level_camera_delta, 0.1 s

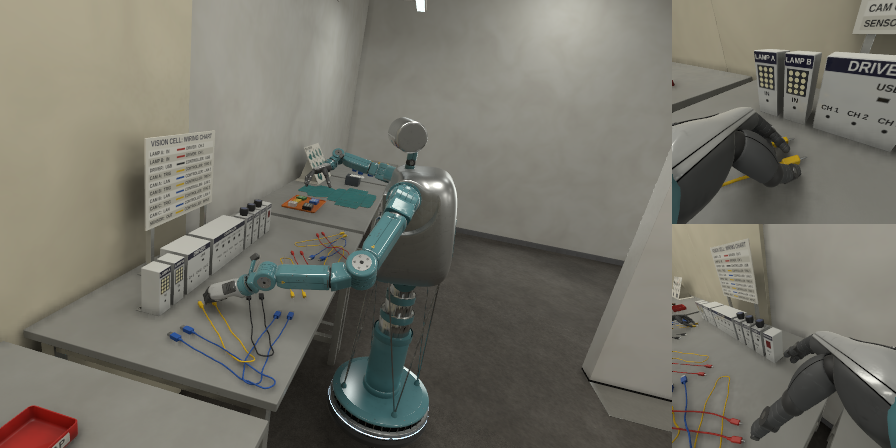R -24 462 2019, 9 74 -66, -99 0 -13, 96, tips 15 -12 123, 21 106 124, 4 106 125. L -292 674 1128, -36 74 56, 84 0 55, 12, tips 15 -28 125, 15 -65 125, 6 -43 74. Base. Camera 694, 5 31 95, 99 -14 0

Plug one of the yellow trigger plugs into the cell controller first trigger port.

R500500500t500500500i500500500m500500500 L499507501500500500501t500500500i499499500m500500500
